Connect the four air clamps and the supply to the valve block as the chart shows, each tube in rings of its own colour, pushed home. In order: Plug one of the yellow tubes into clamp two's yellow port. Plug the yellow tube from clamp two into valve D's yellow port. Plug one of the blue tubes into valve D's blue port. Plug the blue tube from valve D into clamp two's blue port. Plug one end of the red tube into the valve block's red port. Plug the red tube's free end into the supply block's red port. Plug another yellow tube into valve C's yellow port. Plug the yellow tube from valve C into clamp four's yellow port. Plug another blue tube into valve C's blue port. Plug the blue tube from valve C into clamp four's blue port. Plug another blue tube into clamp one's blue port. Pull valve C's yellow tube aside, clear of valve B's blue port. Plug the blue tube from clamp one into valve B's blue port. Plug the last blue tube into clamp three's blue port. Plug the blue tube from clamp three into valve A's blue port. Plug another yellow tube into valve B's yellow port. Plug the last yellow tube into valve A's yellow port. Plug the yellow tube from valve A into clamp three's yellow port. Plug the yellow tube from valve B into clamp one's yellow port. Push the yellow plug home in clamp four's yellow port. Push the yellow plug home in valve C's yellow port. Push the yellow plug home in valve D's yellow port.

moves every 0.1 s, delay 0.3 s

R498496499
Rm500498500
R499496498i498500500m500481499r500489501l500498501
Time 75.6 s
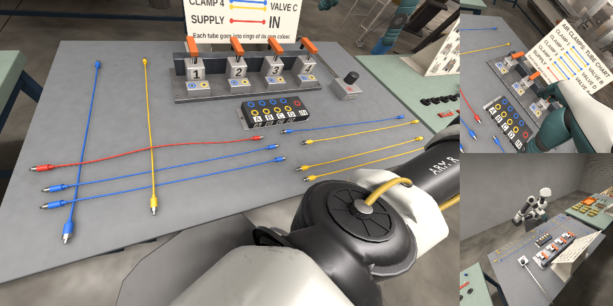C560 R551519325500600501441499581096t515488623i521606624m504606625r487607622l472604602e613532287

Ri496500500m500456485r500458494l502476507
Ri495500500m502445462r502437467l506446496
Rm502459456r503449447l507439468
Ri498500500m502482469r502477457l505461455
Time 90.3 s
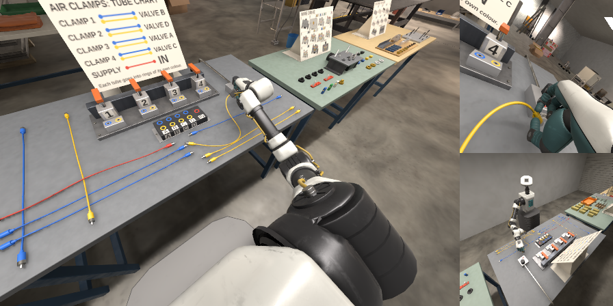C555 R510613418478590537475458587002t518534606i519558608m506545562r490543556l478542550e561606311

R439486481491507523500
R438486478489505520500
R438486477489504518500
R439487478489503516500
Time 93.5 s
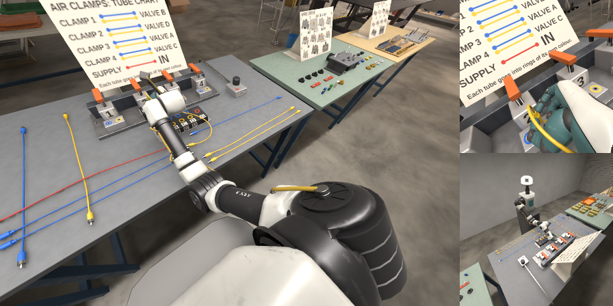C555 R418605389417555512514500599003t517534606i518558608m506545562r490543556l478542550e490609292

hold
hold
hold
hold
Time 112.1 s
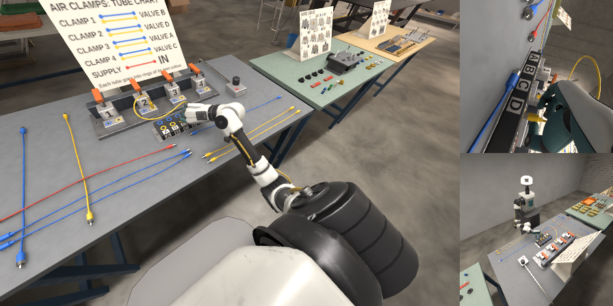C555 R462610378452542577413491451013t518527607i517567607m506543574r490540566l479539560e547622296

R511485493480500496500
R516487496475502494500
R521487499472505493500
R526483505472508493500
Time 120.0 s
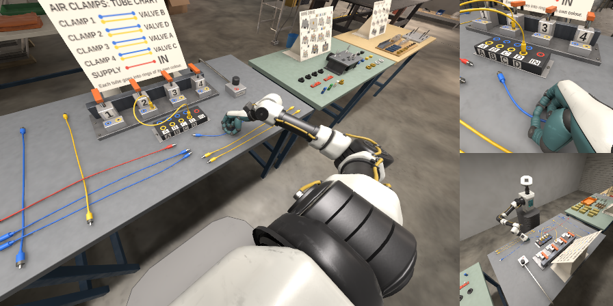C555 R502624365463587467433500574000t518538607i519550608m507545563r490543556l478542551e593582306

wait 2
Rt502518487i504484486m500500501r500500501l500500501
Rt501507495i501496494m500498503r500499502l501498502
Rt500494499i499511499m499498509r500499505l501498504
Rt499489501i498516500m500499506r500498505l501498507
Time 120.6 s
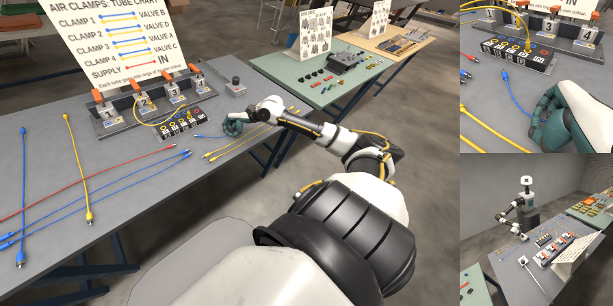C555 R503625363463586466431500573000t518538607i519550608m507545563r490543556l478542551e595577306

Rt499486502i498516500m500500504
Rt500492502i499508501m500500502r500500502
Rt500498499m500500504r500500502l500500502
Rr500500502
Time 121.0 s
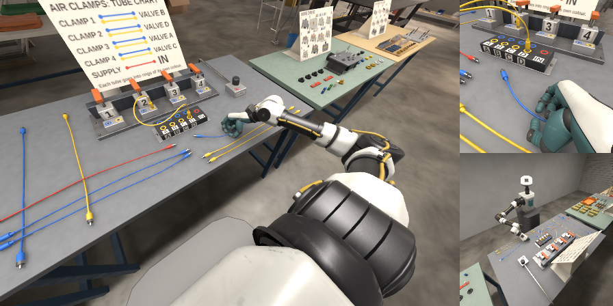C555 R503625363463586466431500573007t517532607i518563608m506543570r490541561l479539557e595577306

R500496500i500499500r500500502
R502492501r500500502
R504488503
R505484505r500499501
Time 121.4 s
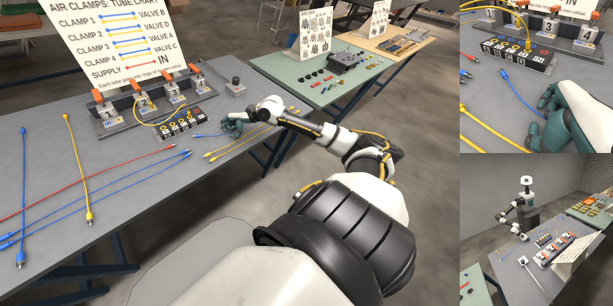C555 R503625363463586465431500573013t517527606i517567608m507543574r490541564l479539559e595577306

R504485505499500500500r500499501
R499489503498500499500
R493494499497500498500
R487496496495499497500
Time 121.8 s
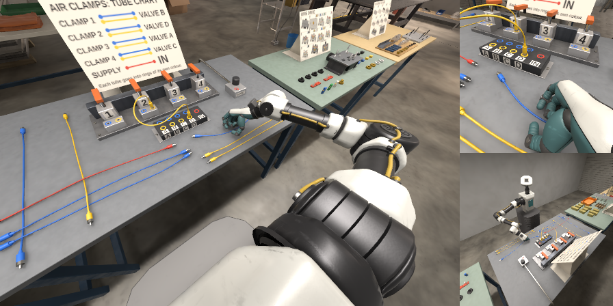C555 R505620365463586466431500573013t517527606i517567608m507543574r490541566l479539560e597569308

R480497489495498494500
R472498480496499490500
R468499473498502489500
R467499468501506490500
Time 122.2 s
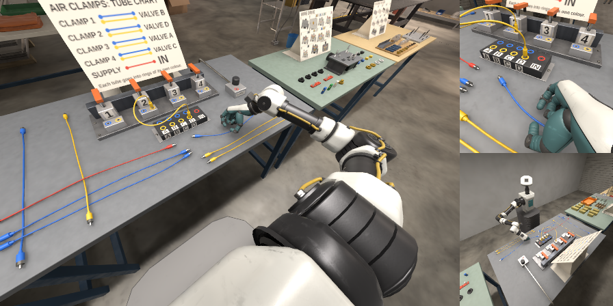C555 R502619365467585460431506572013t517527606i517567608m507543574r490540566l479539560e593578309

R468499467503510493500
R469498473504516499500
R471498480504520503500
R481499489504524504500
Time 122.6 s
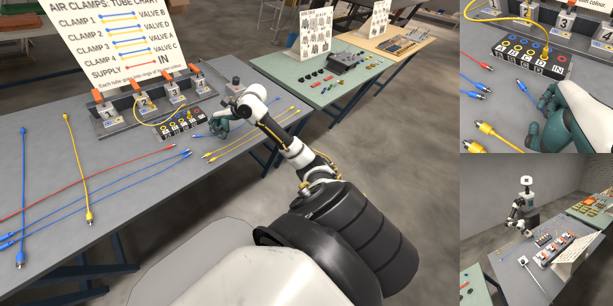C555 R489619354476589460436517575013t517527606i517567608m507543574r490540566l479539560e574604306

R492501497504527503500
R503502504504528502500
R510501508504526501500
R513497511504523501500
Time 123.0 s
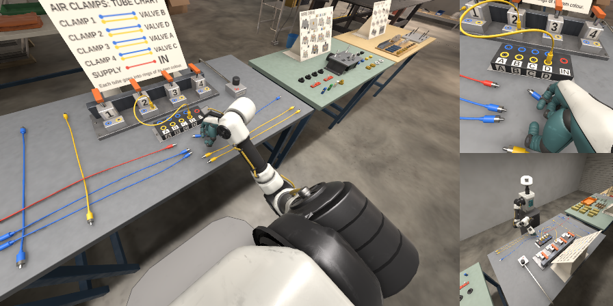C555 R480618348463589475462510592013t517527606i517567608m507543574r490540566l479539560e550623292

R513494513505519502500
R510490513505515503500
R508489511505511504500
R504491506503506503500
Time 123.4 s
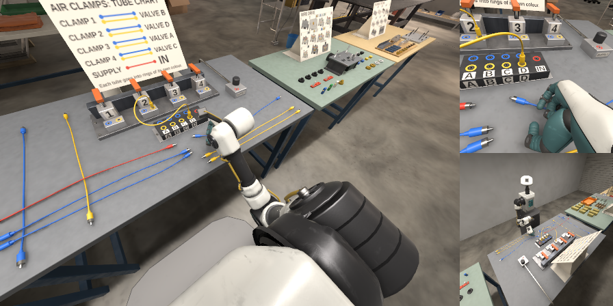C555 R483618353454589494497505600013t517527606i517567608m507543574r490540566l479539560e538629281

hold
hold
R499498499501500500500
hold
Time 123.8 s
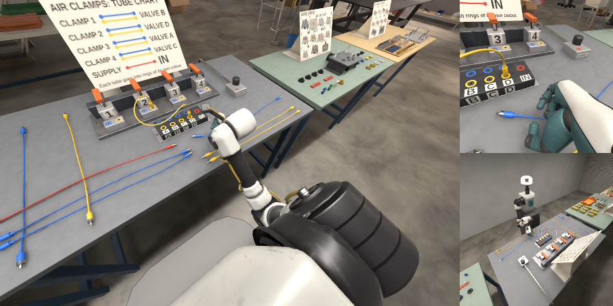C555 R486615357450586505510500599013t517527606i517567608m507543574r490540566l479539560e539629281

hold
R490501500500496500500
R480504501500491500500
R473507502500487500500
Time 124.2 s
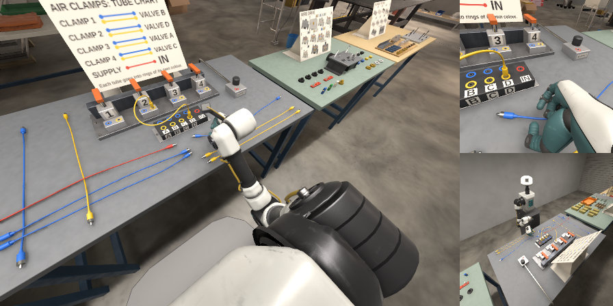C555 R486615358450586505510500599013t517527606i517567608m507543574r490540566l479539560e539629280

R472509502500486500500
R476514501500489500500
R483517500500493500500t500505500i500495500
R491516499
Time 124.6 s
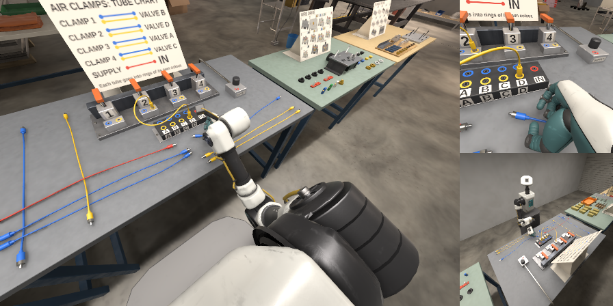C555 R478617358450586498496500600013t517527606i517567608m507543574r490540566l479539560e534629281

R497512499500499501500i501495500
R500506499i501495500
Rt500501500i501495500
R500501498t500502500i500495500
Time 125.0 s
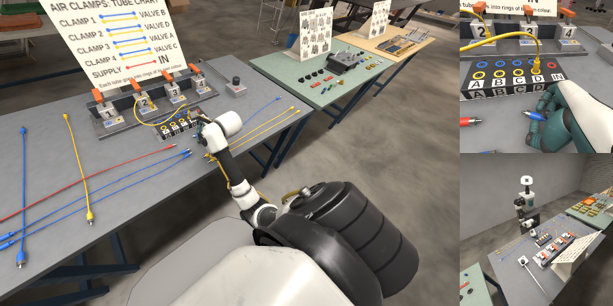C555 R472624358450586493488500599007t517531606i518563608m507543574r490540566l479539560e530629279

Ri499500500
Rt501506497i501493496m500500499r500500499l500500499
Rt502514493i503486492m500500497r500500497l501500497
Rt502519489i504481488
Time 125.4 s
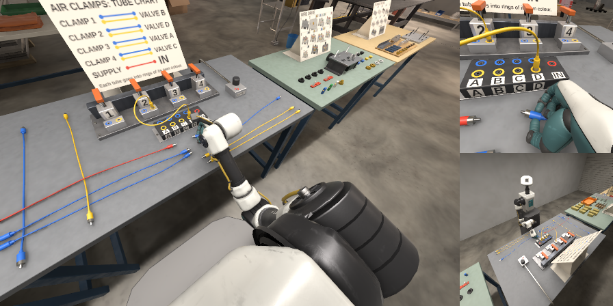C555 R472625359449586494487500599003t518533606i518558608m507543574r490540566l479539560e531629279

Rm500500497r500500497
Rm500500497r500500497l501500497
Ri504482489m500500497
R499496498500499499500t502519489m500500497r500500497
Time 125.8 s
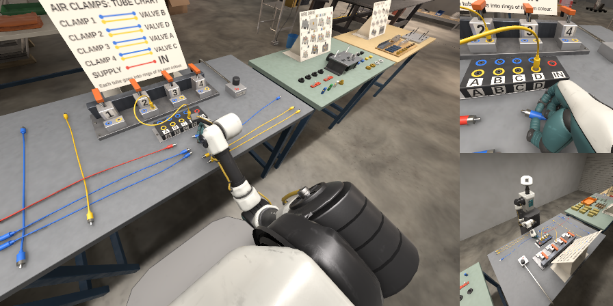C555 R472625359450586494487500599001t518534606i519557607m507543571r490540563l479539557e531629278

R499489496499498499500m500500497r500500497l500500498
R498483490499494499500t502517490i504483489m500500497l500500498
R498483481498488498500t501513492i503487492m500500497r500501497l500500498
R497488473498482498500t501508495i502491495m500500497l500501498
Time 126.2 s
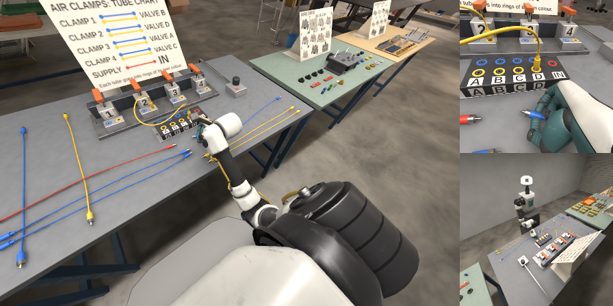C555 R471625358450587493486500599000t518535606i519557608m507543567r490540560l480539554e531629279

R496493467499477497500t501509495i502490495m500501498
R495496464500473497500t501511494i502488494r499501499
R494495465502471499500t501514493i502487492m500501499l500501500
R493493467504470500500t501516491i502485490r499502499
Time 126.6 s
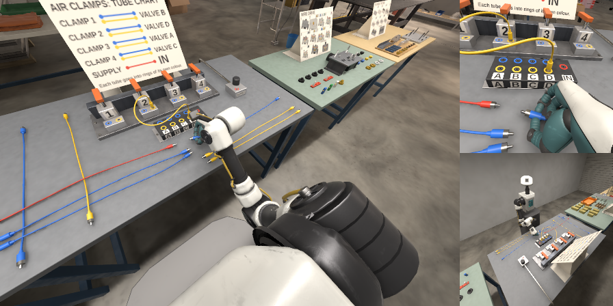C555 R471620350455587482468503595001t518534606i519557608m507544563r491540557l479540552e532629282

R493489471506470501500t502518490i501483489l500501500
R491483477508471503500t503519488i501482488
R490478483510473505500t504519488
R488473487513474507500r500501500
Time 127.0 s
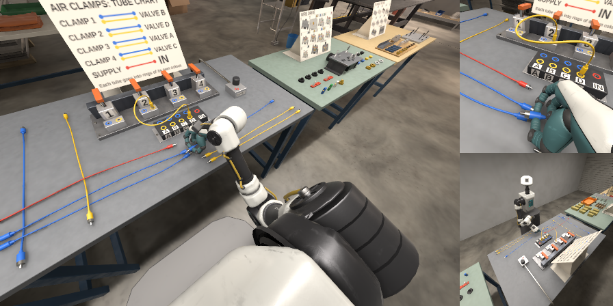C555 R469618336467590470433500574001t517534606i520557608m507545562r490542556l478541551e536628283

R488470492515475508500
R487468496516476508500t503518489i503483489
R487467500517478509500
R487466504519479509500t503519488i503482488
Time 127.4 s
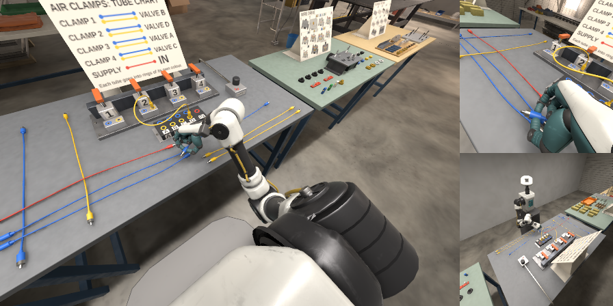C555 R465609329472592474410485542001t517534606i519556608m507545562r490543556l478541551e537626289

R488466508520481510500
R488467514521482510500
R489470520522483510500
R489475527524485510500
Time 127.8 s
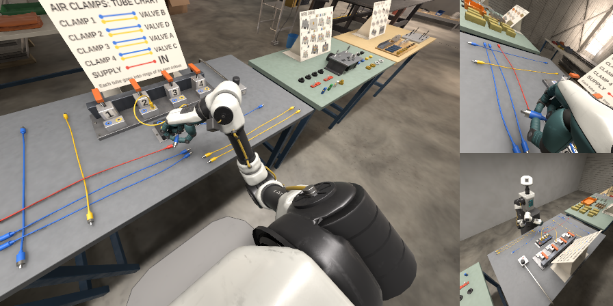C555 R460596331467594489406468506001t517534606i519556608m507545562r490543556l478541551e534621299

R490482534525487510500
R491489541526489509500
R493497547526491508500
R495505549527493508500
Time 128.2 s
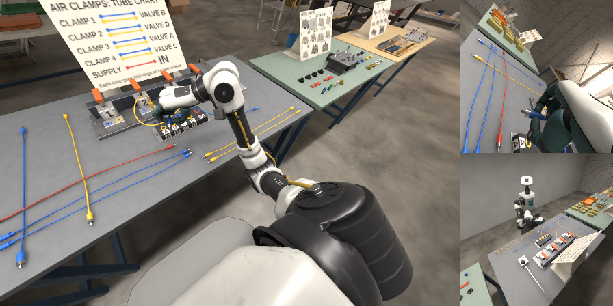C555 R455585342455589510413459472001t518534606i519556608m507545562r490543556l478541551e533614309

R498512548528495507500
R500517544528496505500
R502521540527496504500
R503523535526497503500
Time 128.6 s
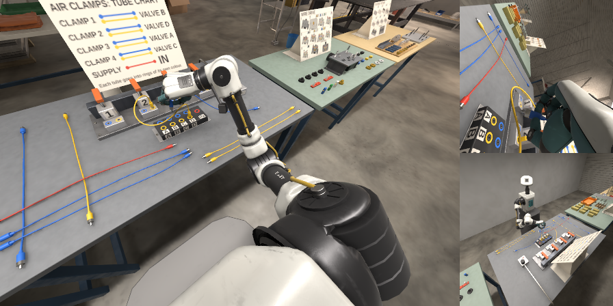C555 R452585363442574535423465447001t518534606i519556608m507545562r490543556l478541551e534609315

R504523529523498502500t503518489i503483489
R504523523520498501500
R504522517517499500500t503515491i503486491r500500499l500501499
R504521512513500500500t501511494i502489494m500501499r500501499
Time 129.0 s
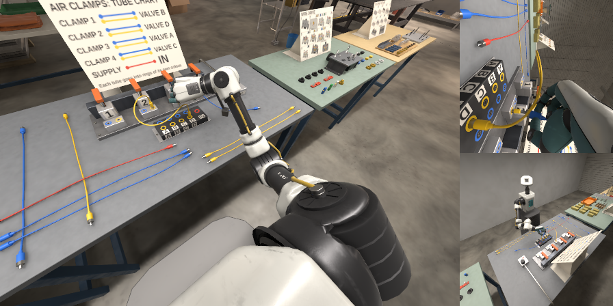C555 R452593380437554556427484433001t518535606i519556608m507545562r490543556l478541551e537609315

R502518507508500500500t501510495i502490495m500501500
R501514503505500500500
R500507500
hold
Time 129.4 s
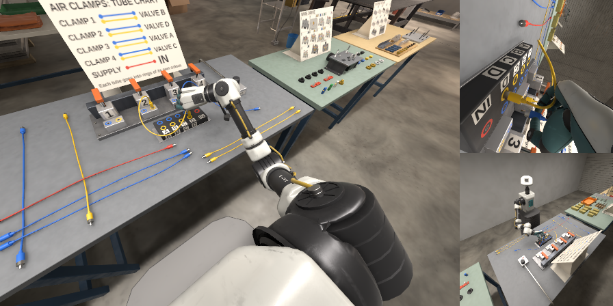C555 R454602388436541565428498430002t518534606i519556608m507545562r490543555l478542550e539611312

R500499499t501511495i502489494
Rt501513494i503487493r500499500
Rt501515492i503486491
R500499499498500500500t502517491i504484490
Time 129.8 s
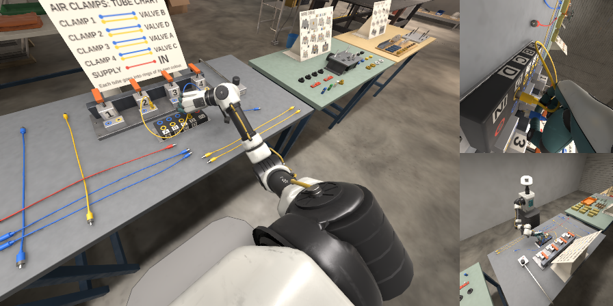C555 R454605389436539566429500430002t518534606i519556608m507546562r490544555l478542550e539612311

R499500499496500500500t502519489i504482488
R499501499495500500500t502521488i504481487
R499502498496499500500
R500504498
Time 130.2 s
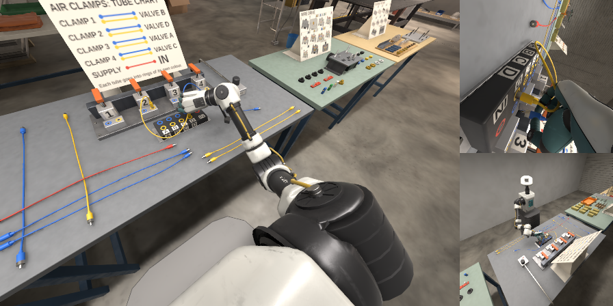C555 R454606388436540565428499430002t518534606i519556608m507546562r490543555l478542550e539612311

R500506499m500499501
R500508499
R499509499
R499510498
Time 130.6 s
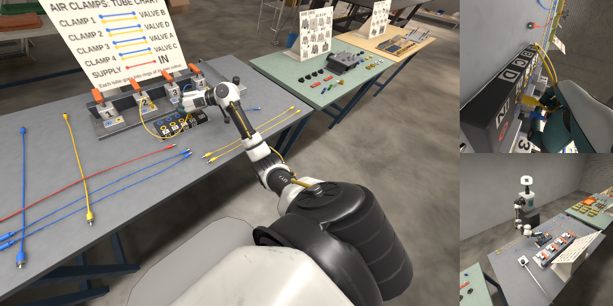C555 R454607388435543563429495430002t517535607i519556608m507546562r490543555l478542550e539611312

R499511498
R500512498
R500513499
R500512499500501499500
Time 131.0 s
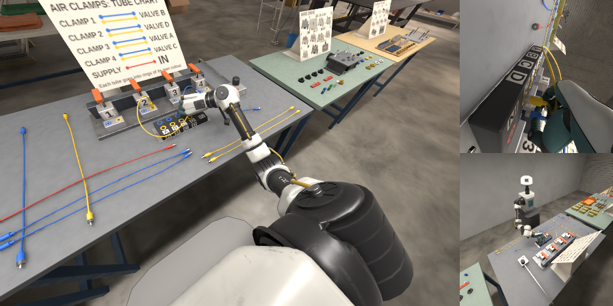C555 R454610389435543563429495430000t517535606i519557609m506544562r490543555l478542550e539612312

R500510499
hold
hold
R500504499
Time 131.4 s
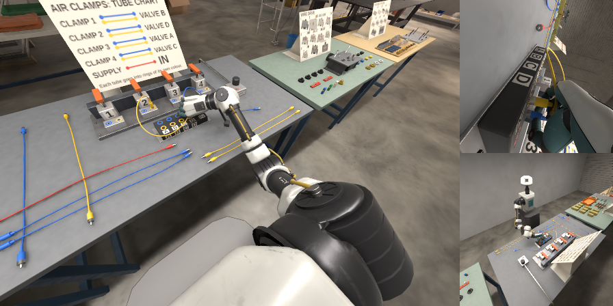C555 R454612389435543563429495430000t516535606i519557609m506544562r490543555l478542550e539612311

R500501499
R500499499
R500498499
R500498498
R500498498
hold
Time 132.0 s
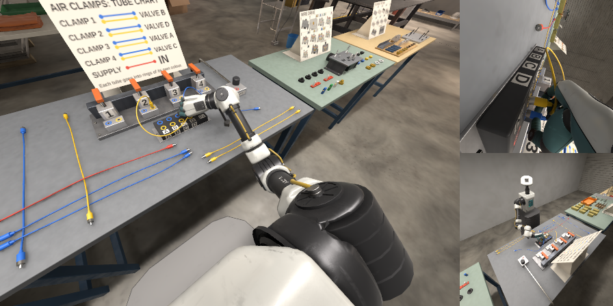C555 R454611388435544562429495430000t516535606i519557609m506544562r490543555l478542550e539612311

hold
hold
hold
hold
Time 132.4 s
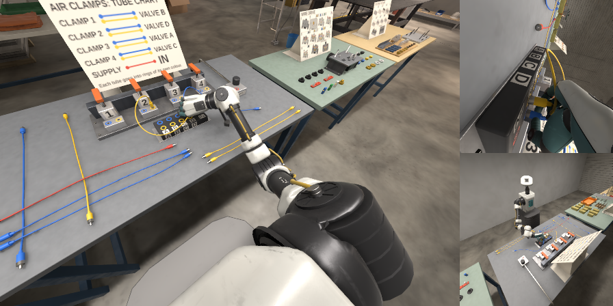C555 R454611388436544563429495430000t517535607i519557609m506544562r490543555l478542550e539612311

hold
hold
hold
hold
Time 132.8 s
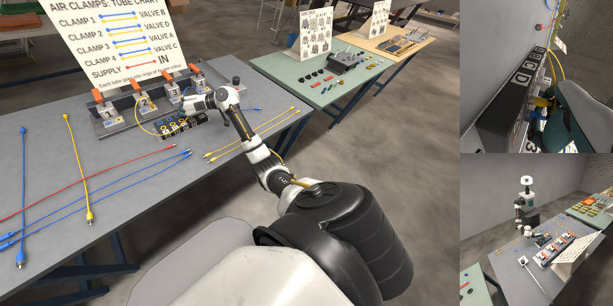C555 R454611388435544563429495430000t517535607i519557609m507544562r490543555l478542550e539612311

hold
hold
hold
hold
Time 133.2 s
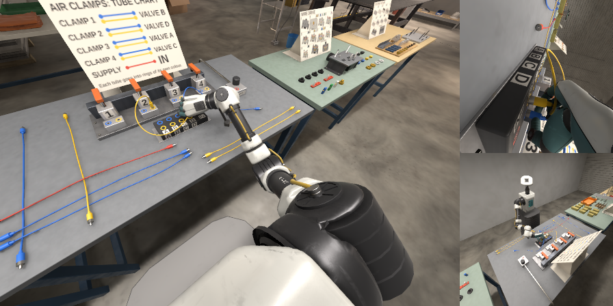C555 R454611388435544563429495430000t517535607i519557609m507544562r490543555l478542550e539612311

hold
hold
hold
hold
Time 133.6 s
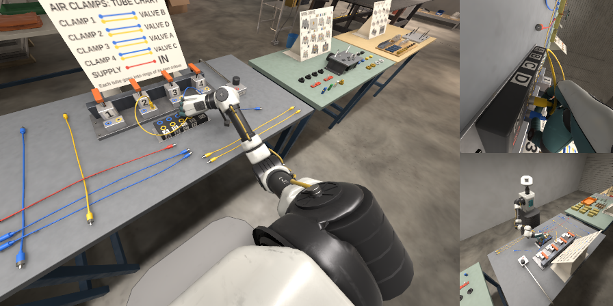C555 R454611388435544563429495430000t517535607i519557609m507544562r490543555l478542550e539612311

hold
hold
hold
hold
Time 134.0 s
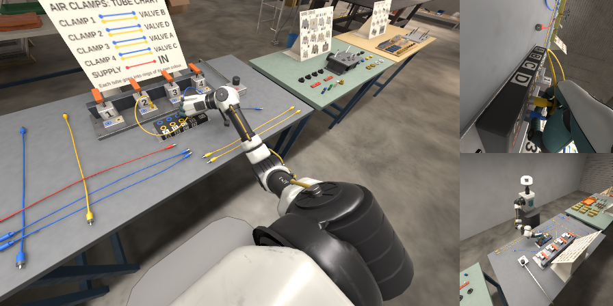C555 R454611388435544563429495430000t517535607i519557609m507544562r490543555l478542550e539612311

hold
hold
hold
hold
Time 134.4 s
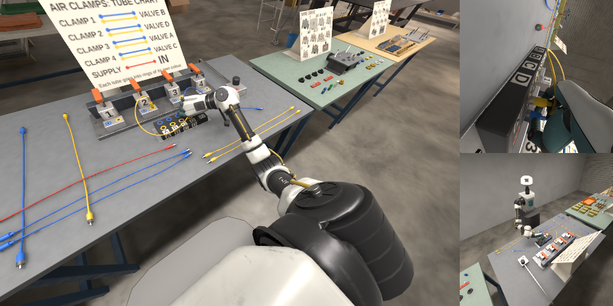C555 R454611388435544563429495430000t517535607i519557609m507544562r490543555l478542550e539612311

hold
hold
hold
hold
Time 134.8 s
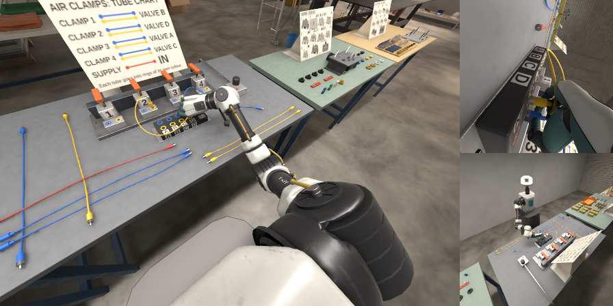C555 R454611388435544563429495430000t517535607i519557609m507544562r490543555l478542550e539612311

Rt503519488r500500501l500499501
Rt502512494i502489492m500500504r500500503l500500502
Rt501500499i500502497m500499509r500499504l501497505
Rt500493501i499510499m500499508r500499506l501498505
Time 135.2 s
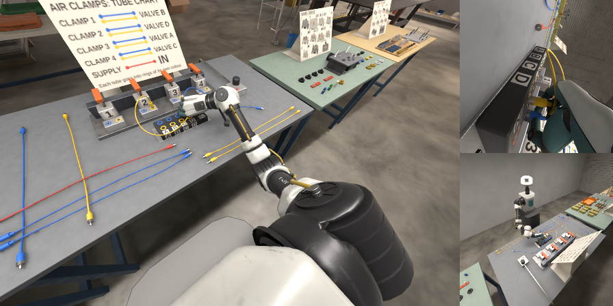C555 R454611388435544563429495430000t517535607i519557609m507544562r490543555l478542550e539612311

Rt500492501i499510500m500500506r500499504
Rt500491501i499509501m500500504
Rt500497499i499503500m500501507r500500502l500500502
Rt500500499i500499500
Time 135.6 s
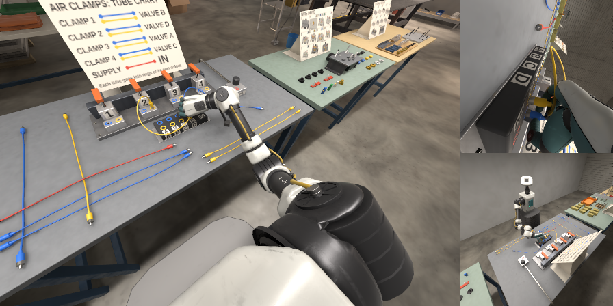C555 R454611388436544563429496430006t517531607i518562607m507543570r490542561l478540555e539612311

R500498498m499502505r500500502
R502495496i500499500r500500502l500500502
R506491493
R509487489r500499501l501500501
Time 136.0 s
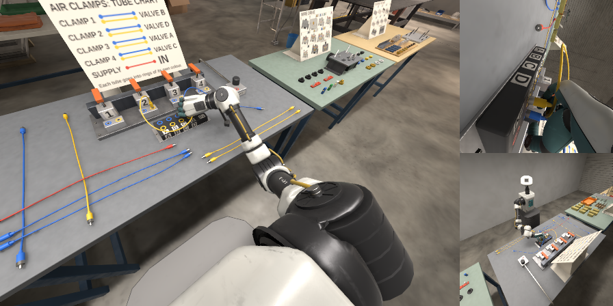C555 R454611388436544563429496430014t517527607i517567608m506543576r490542563l478540558e539612311

R510483488r500499501
R508475492500502501500m500500499
R504468500498505501500m500500498
R500459510496511502500
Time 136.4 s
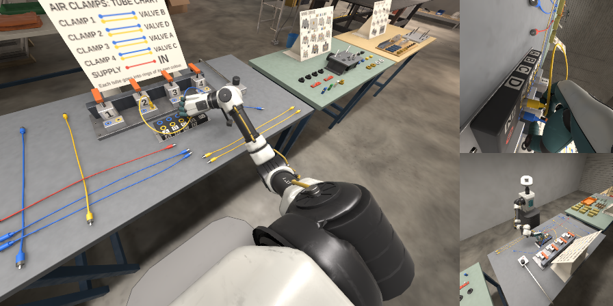C555 R457608385436544563429496430014t517527606i517567608m506544578r490541565l478540559e543612310

R499455518494516503500m500500498
R503457525492522504500
R510464529490526503500
R520475531489528502500
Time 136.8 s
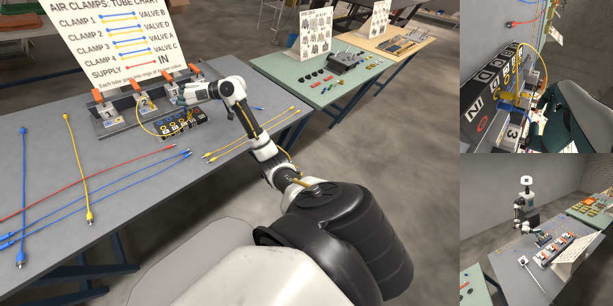C555 R459594387442545568422491439013t517527606i517567608m506544576r490540566l479540559e544610312

R531486531490528500500
R541498529490528498500
R548506526490529496500
R552510523491529496500
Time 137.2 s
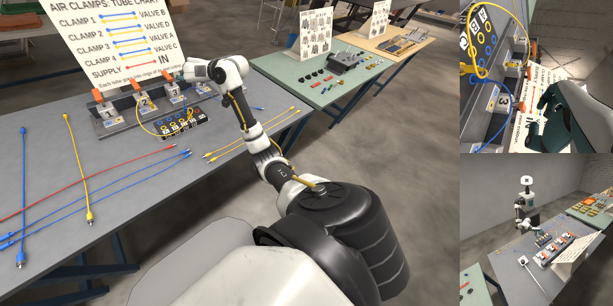C555 R466582400466554577406481472013t517527606i517567608m506544575r490540566l479540559e537607317

R554513520491529496500
R555514516492529496500
R554515513492529497500
R550516509492529498500
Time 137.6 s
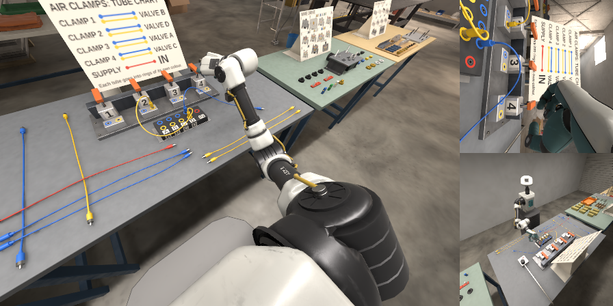C555 R487585411500566575402483514013t517527606i517567608m506544575r490540566l479540559e539605319

R546517506492529500500
R543517503493530501500
R542518501494530501500
R540519500494530500500
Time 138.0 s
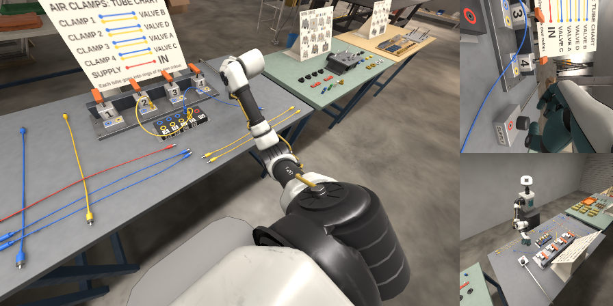C555 R509592416529574560416489554013t517527606i517567608m506544575r490540566l479540559e543604319

R540519498495530500500
R539518496496530500500
R537518494496529499500
R531516493497528498500
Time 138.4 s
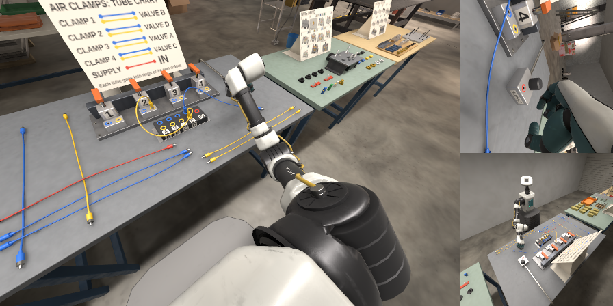C555 R527600417548580536446494584013t517527606i517567608m506544575r490540566l479540559e544604318

R524515491498526498500
R516513489498523498500
R509511489498519498500
R502508490499516499500
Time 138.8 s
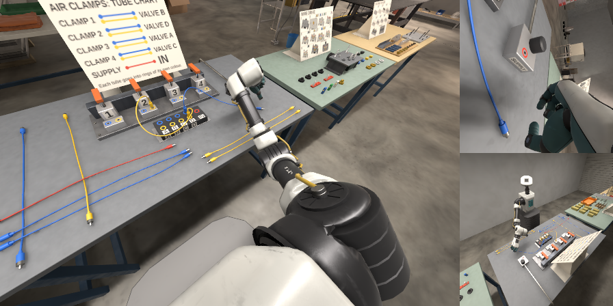C555 R541608414557581511485498599013t517527606i517567608m506544575r490540566l479540559e543604319

R499505492500512499500
hold
hold
R500498498
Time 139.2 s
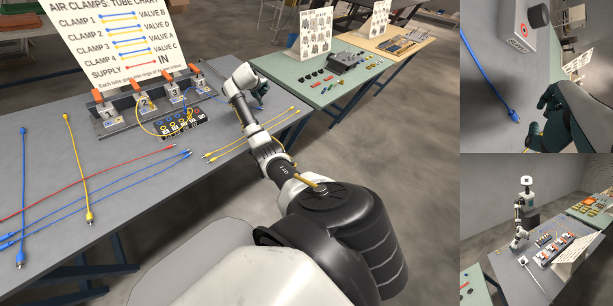C555 R544613410559581494511500599013t517527606i517567608m506544575r490540566l479540559e538604319

hold
R500501498
R499509497500499500500
R499518496
R499521497500499500500
R499518498t500505500i500495500
